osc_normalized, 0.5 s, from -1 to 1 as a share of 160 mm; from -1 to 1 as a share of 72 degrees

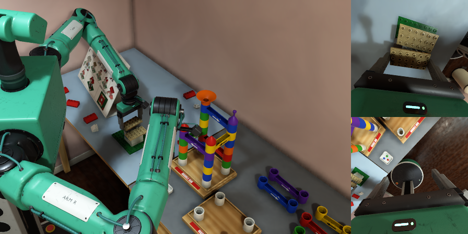R 484 -130 369, 0 0 -100, 0 -100 0, 110. L 357 369 100, 0 0 -100, -78 -63 0, 95. Base. Camera 436 -921 1234, 7 75 -65, 100 -8 2

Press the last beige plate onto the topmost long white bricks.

[0.000, 0.000, 0.000, 0.000, 0.000, 0.000, -1.00, -0.036, -0.018, -0.030, 0.002, -0.001, -0.057, -0.52, 0.000, 0.000, 0.000]
